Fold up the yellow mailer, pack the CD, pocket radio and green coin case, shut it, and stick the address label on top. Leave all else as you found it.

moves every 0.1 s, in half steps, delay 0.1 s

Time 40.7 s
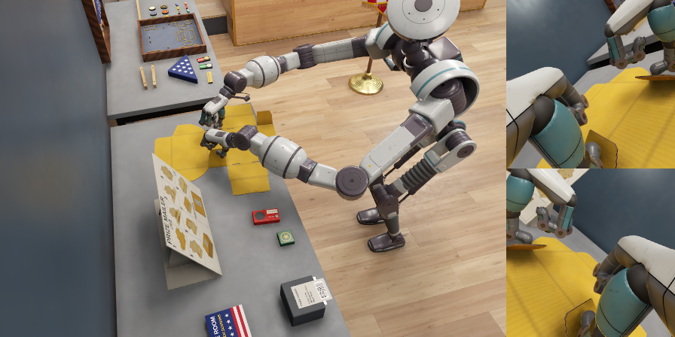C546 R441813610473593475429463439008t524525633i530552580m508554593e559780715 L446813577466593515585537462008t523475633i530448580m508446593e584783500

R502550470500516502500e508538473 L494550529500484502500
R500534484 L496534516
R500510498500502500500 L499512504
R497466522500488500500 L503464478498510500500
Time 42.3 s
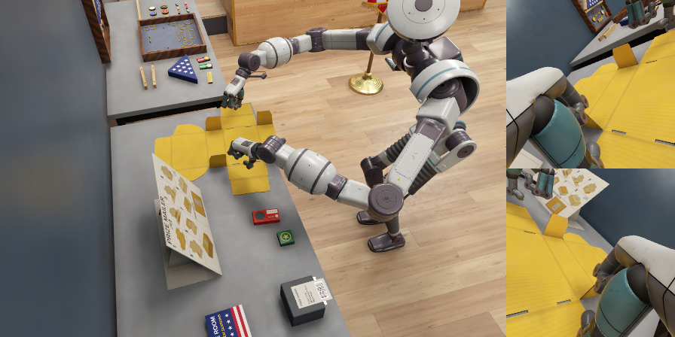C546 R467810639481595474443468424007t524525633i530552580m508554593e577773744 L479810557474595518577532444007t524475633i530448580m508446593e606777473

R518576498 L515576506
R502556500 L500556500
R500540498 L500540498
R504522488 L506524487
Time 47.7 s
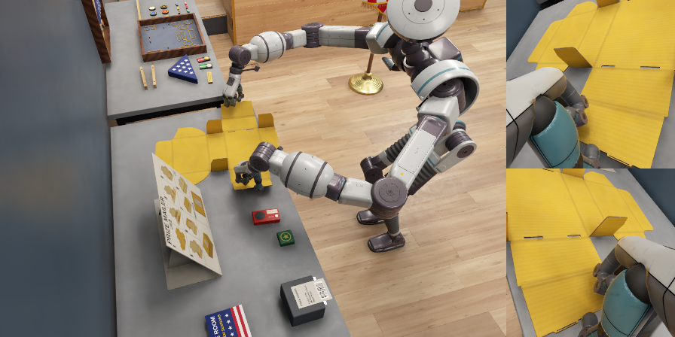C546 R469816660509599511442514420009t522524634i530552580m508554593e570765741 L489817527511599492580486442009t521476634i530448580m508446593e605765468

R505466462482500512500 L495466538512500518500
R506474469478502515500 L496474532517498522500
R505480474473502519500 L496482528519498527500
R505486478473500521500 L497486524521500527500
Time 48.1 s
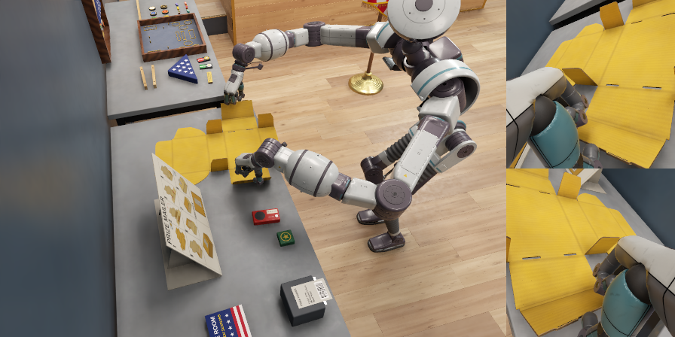C546 R470809654500600499441499419009t522524633i530552580m508554593e572764744 L488810533499600500581501441009t521476633i530448580m508446593e608766466

R503488480471500520500 L497490522521500527500
R502492482476500515500 L498494518517500522500
R498506498503500496500 L500506502498500498500
R493522521529500478500 L501520476478500471500
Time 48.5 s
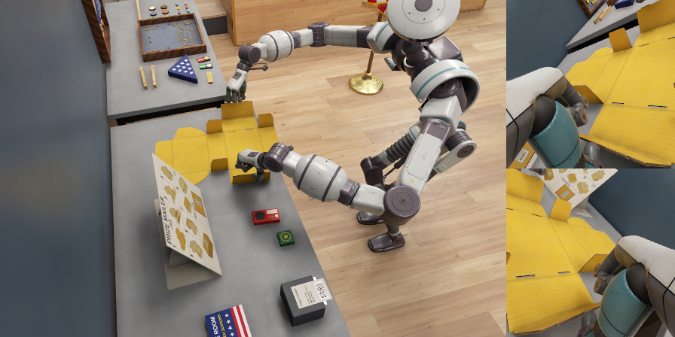C546 R470807650489598483443480421008t523524633i530552580m508554593e579768749 L487807537484598511579520442008t523475633i530448580m508446593e615770463

R485530548540500471500 L501528448471498460500
R485528569538502473500e463468475 L506528428473498462500
R489486565524502483500e477464491 L511486433483498476500
R495442540513498492500 L518442458491498489500
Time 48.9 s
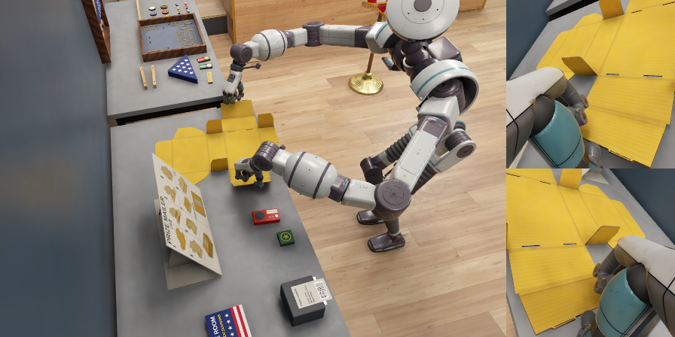C546 R468812661507599508441510420008t524525633i530552580m508554593e572764744 L489813526508599494581490442008t524475633i530448580m508446593e608766466

R503434478502486498500 L550436507499486504500e537470467
R507458416498472502500 L584464552504470513500e569486453
R508476378496464501500 L607488577508462519500
R507478372496462501500 L608490583509460521500
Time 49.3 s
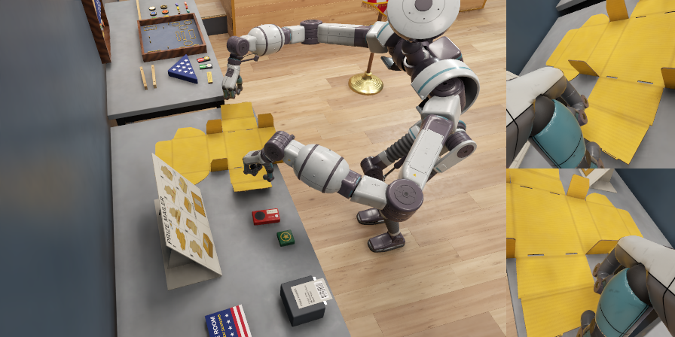C546 R469802654506599509452511413008t524525633i530552580m508554593e567760740 L501803529506600495588493453008t524475633i530448580m508446593e614760461

R509478374494462501500e450506425 L605488587509462521500
R509478376494462501500e452500423 L598488596509460519500
R509476376494464503500e452498419 L572490611508460519500
R509478376494464501500e453502411 L542494625506460517500
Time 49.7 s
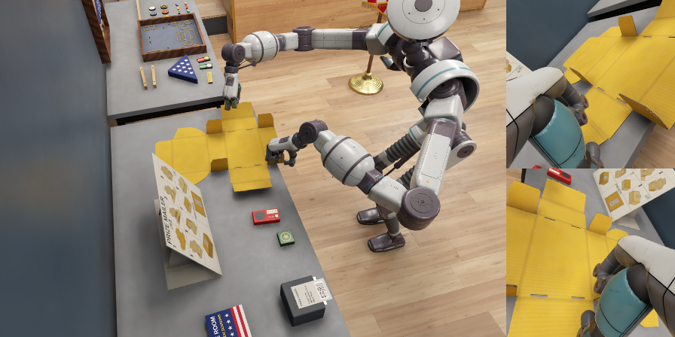C546 R470797629503600507476507403008t524525633i530552580m508554593e557761725 L520800547491600500597509479008t524475633i530448580m508446593e627763455

R507480376492464501500e456500407 L512496633502462514500
R503482385492466501500 L498502635500464514500
R504488426496478501500 L495524628498466514500
R502492470498490502500 L497552613498472512500e414574612
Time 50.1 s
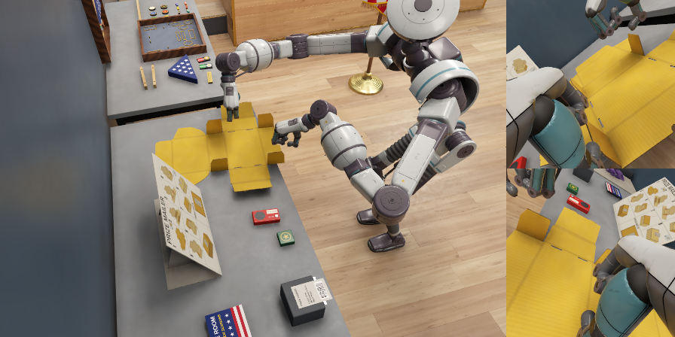C546 R471793605501600503500503400008t524525633i530552580m508554593e548761707 L523800572480598499598520505008t524475633i530448580m508446593e611776469

L498590572499482506500e464564574
L498610532498492502500e506554533
L499586504e519536509
L498538498
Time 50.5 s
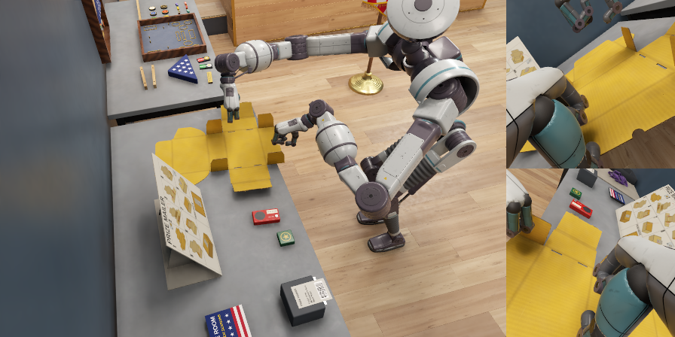C546 R472792604500600502502502400008t524525633i530552580m508554593e547760704 L523817585477597496596524516008t524475633i530448580m508446593e602789484

hold
hold
hold
hold
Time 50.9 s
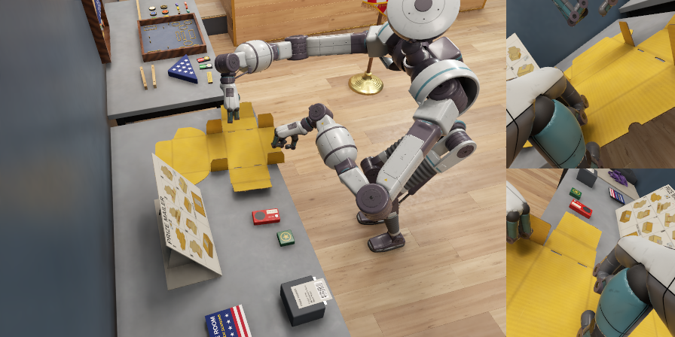C546 R472792604500600502502502400008t524525633i530552580m508554593e547761704 L522819585476597496596524515008t524475633i530448580m508446593e603791484

R500500498t499500500i500500501
Rt500498504i499494515m500500505
Rt498490514i500501549m499503524
Rt499475519i501537571m498529550
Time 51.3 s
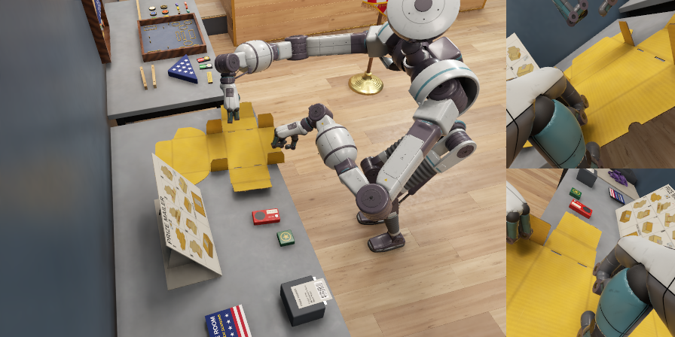C546 R472792604500600502502502400006t524524636i530547590m508554597e547761704 L522819585476597496596524515008t524475633i530448580m508446593e603791484

Rt499471514i499576555m498566552
Rt499475504i500571521m499562532
Rt499486499i501541498m500539508
Ri500515496m500519500
